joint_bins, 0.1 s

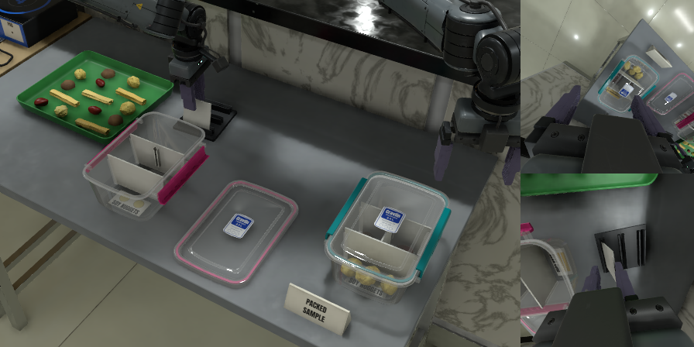R joints 30 15 -124 91 -32 -55 -97, 32 -57 894, -4 2 -100, -94 35 4, 29. L joints 10 5 27 90 1 -101 -28, 445 455 1099, 0 0 -100, 0 -100 0, 94. Torso joints 755. Base. Camera 1199 186 1778, -73 -6 -69, -8 100 1

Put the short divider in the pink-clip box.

128 128 128 128 129 128 128 1 128 128 128 128 128 128 128 255 128 128 128 128
